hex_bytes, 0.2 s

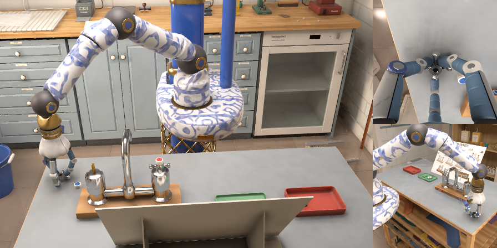R -400 758 975, 0 100 -1, 90 -1 -44, 28, tips 0 -13 145, 13 7 144, -34 19 146. Base. Camera 1616, 0 51 86, 100 1 0

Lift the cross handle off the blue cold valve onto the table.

8047FF804800800800C658007B381584381F81C7A4838810800800800
